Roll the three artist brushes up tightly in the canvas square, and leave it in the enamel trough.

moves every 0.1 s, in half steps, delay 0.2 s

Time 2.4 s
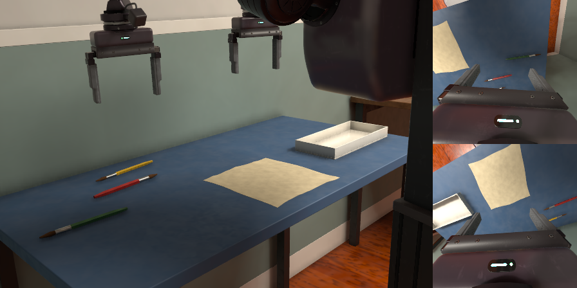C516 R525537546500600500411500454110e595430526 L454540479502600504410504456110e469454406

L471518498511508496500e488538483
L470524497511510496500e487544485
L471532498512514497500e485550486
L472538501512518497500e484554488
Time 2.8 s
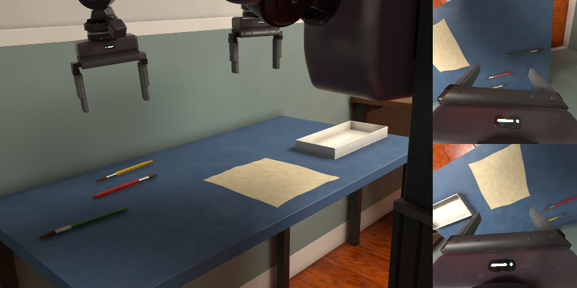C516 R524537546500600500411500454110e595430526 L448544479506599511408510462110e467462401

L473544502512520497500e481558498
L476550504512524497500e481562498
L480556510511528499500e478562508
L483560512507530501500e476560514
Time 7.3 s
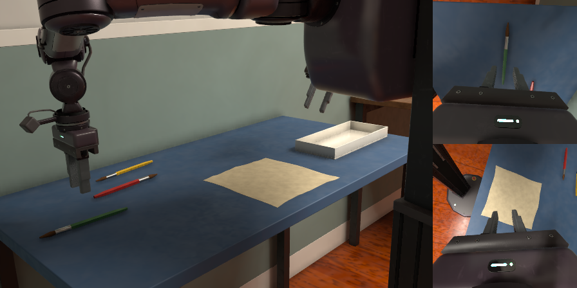C516 R566567546454578457419482555030e663472554 L427586477500600500435500576036e454492413

R540556501473520499500e519558492
R517542501488508499500e503538502
R506528499497502500500
R501514498
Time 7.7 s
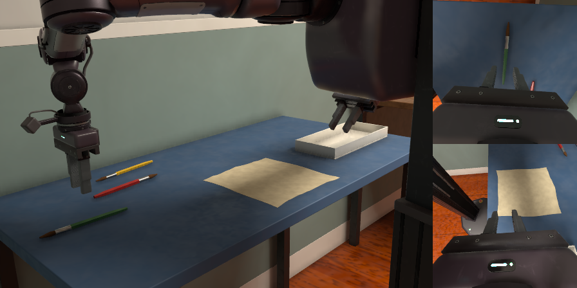C516 R578580546444565448432500574030e672487551 L428586477500600500435500576036e454492413

hold
hold
hold
hold
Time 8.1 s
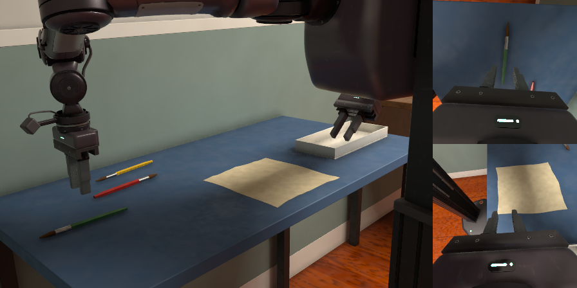C516 R578583546443564448433500574030e671488551 L427586477500600500435500576036e454492413

hold
hold
L500498500
hold
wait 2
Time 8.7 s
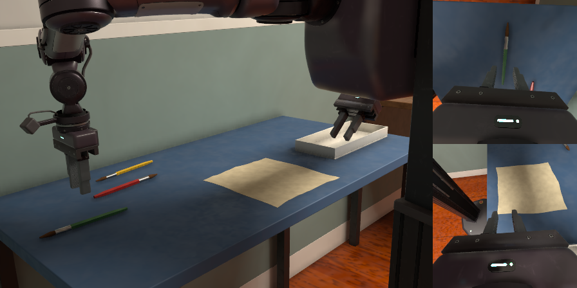C516 R578583546443564448432500574030e671488551 L427586477500600500435500576036e454492414

R503502500 L502502497
R503514500e498514503 L502514497e499516504
R501530498e498532503 L503530500e499532504
R501540498e496540502 L503538500e498540506
R503538500e496540502 L500538500e499538504
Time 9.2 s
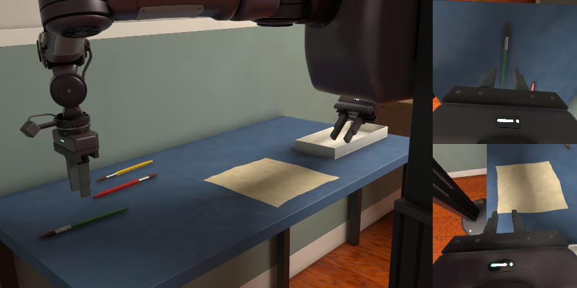C516 R578586546443564448432500574030e671491551 L427590477500600500435500576036e454495414

R503530500e500536500 L501530498e499536502
R501516498e500522500 L503514500e499522502
hold
L501498498
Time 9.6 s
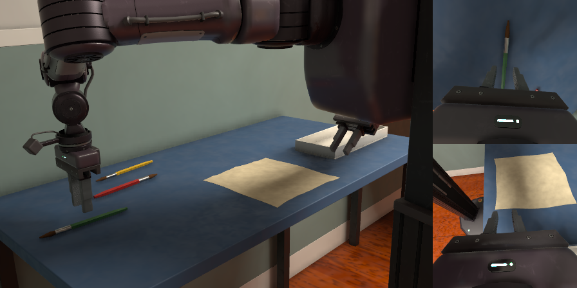C516 R578593546443564448432500574030e671498551 L427597477500600500435500576036e454502413

hold
hold
L503510500
L504522498
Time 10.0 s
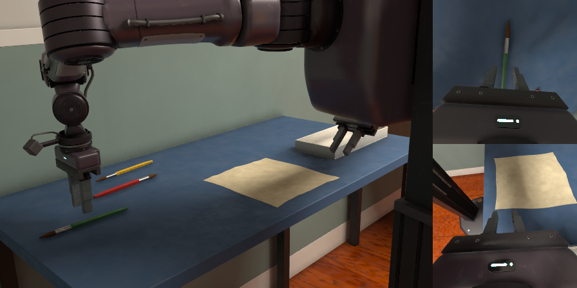C516 R578593546443564448432500574030e671498551 L427597477500600500435500576036e454502413

L504532498
L503536500
L503530500
L503520500
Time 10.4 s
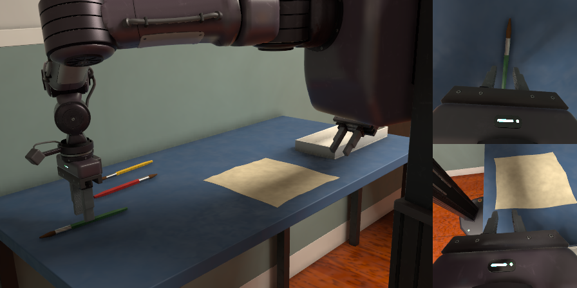C516 R578593546443564448432500574030e671498551 L428605477500600500435500576036e454503416

hold
hold
hold
L501498498500500500470
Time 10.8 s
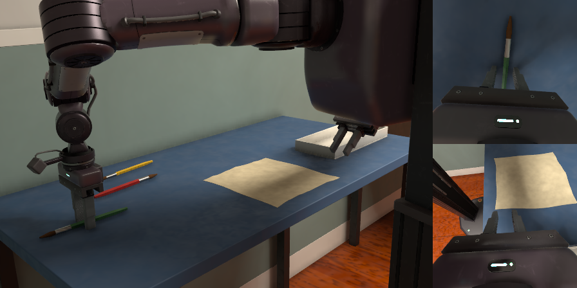C516 R578593546443564448432500574030e671498551 L428606477500600500435500576036e453503416

hold
L501496498
L503494500
L503488500
L503478500
L513464503
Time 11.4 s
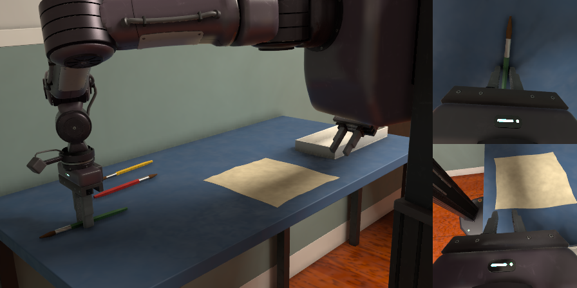C516 R578593546443564448432500574030e671498551 L428605477500600500435500576011e453503416

L530456511
L558462523
L587474532
L603484540
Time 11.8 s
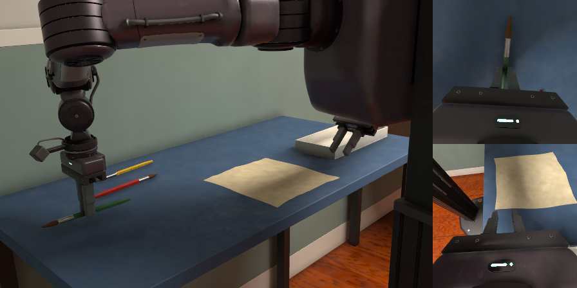C516 R578593546443564448432500574030e671498551 L432598479500600500435500576011e454502414

L609488542
Re499500502 L611490543e485494549
L612490544500498500500e481492561
L612488544e482494572
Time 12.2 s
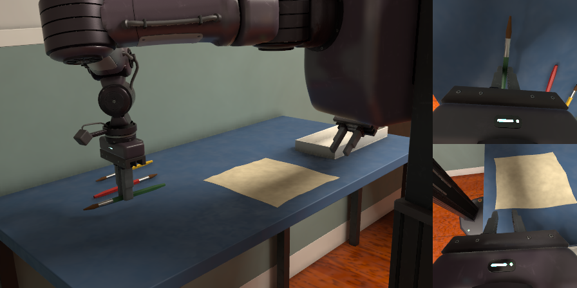C516 R578593546443564448432500574030e671498551 L458595489499600500435500576011e452502420

L612490542e489496585
L612492542e489496598
L612496542500498497500e498498610
Re496500502 L611502543e509488621
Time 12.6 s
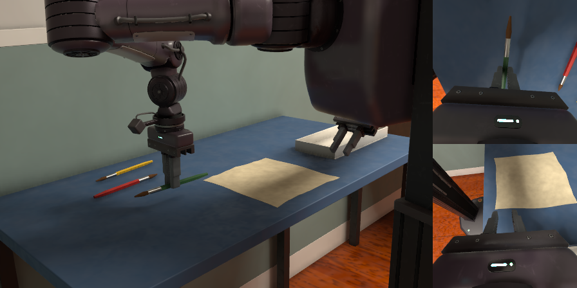C516 R578593546443564448432500574030e671498551 L482592499499600500434499575011e449501439

L611506543e520486627
L611506543e535486631
L612506542e549486629
L611508543e564494626
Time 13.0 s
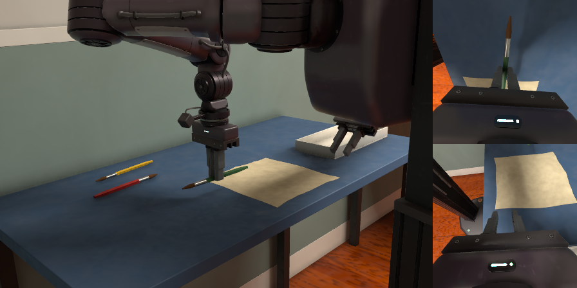C516 R578593546443564448432500574030e671498551 L506594509500600500434500575011e454498466

L611508543
L610508540501498498500
L603510537e584508588
L582516531e576494569
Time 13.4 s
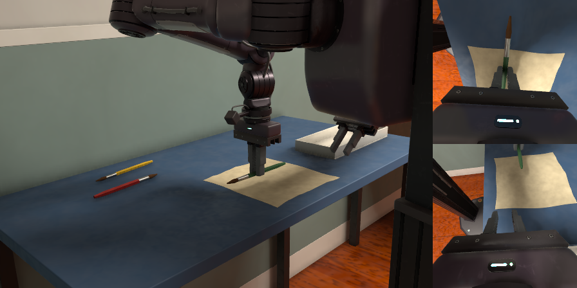C516 R579593546443564448432500574030e671498551 L528595518500600500433500575011e469499492

L557524521e560504547
L530530511
L507534501
L500528497
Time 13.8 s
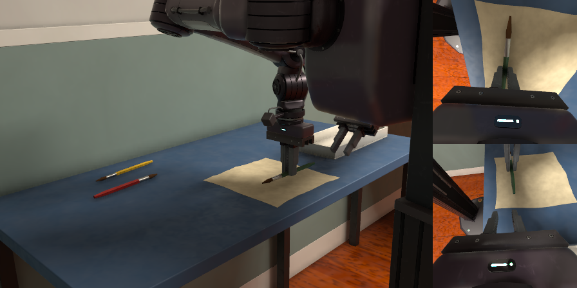C516 R579593546443564448432500574030e671498551 L544600524500600500433500574011e482500503

L498518499
L500508497
hold
L500498497
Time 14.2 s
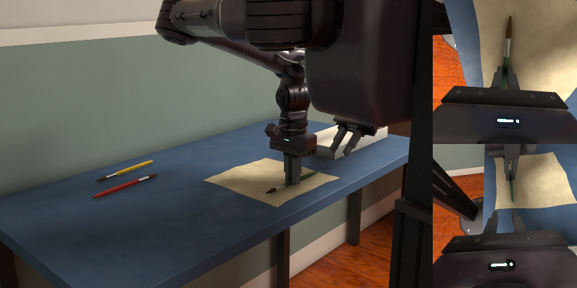C516 R578593546443564448432500574030e671498551 L545606524500600500433500574011e482503503

hold
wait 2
L498500496
hold
L497498498
